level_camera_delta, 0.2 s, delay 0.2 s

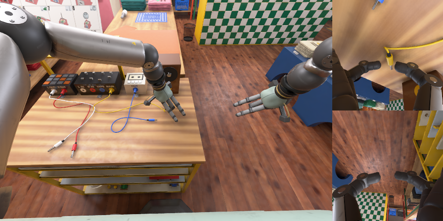R 405 442 380, 11 94 31, -99 12 -1, 25, tips 0 -22 128, 23 102 129, 0 20 131, -23 102 129. L 5 515 460, 23 97 9, -59 7 80, 24, tips 0 22 129, 23 -101 131, 0 -20 130, -23 -102 129. Base. Camera 542, 0 77 64, 100 0 0

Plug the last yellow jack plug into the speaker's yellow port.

R499500500t500500500i500500500m500500500r500500500 L500524500499501501501t500500500i500497497m500500500r500500500 B500500500
